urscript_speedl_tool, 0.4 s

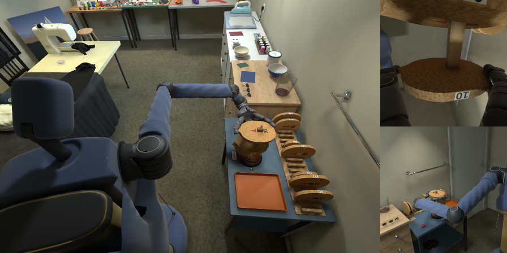R 325 798 618, 12 -6 -99, 99 -1 13, 152, tips 0 -106 167, 15 99 172, -15 106 168. Base. Camera 1060, -4 77 64, 100 5 0

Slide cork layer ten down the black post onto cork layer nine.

speedl(in_tool([0.145, 0.000, -0.008, 0.00, 0.00, 0.00]), a=5)
rq_move(0)
set_thumb([0.000, 0.000, 0.000])
set_index([0.000, 0.002, 0.000])
set_middle([0.000, -0.003, 0.003])
set_base([0.000, 0.000, 0.000])
